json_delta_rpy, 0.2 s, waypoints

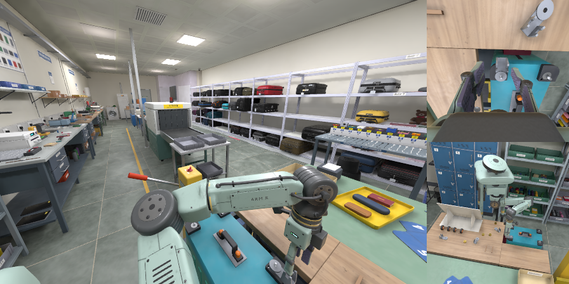R 604 50 97, 0 0 -100, -95 32 0, 54. Base. Head 37 17. Camera 230 57 535, 76 58 -29, 61 -80 0

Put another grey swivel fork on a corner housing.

{"arm": {"position": {"x": -6.8, "y": -55.4, "z": 0.0}, "rotation": {"roll": 0.0, "pitch": 0.2, "yaw": 0.0}}, "base": {"forward": 0.1, "left": -0.1, "turn_left": 0.0}}
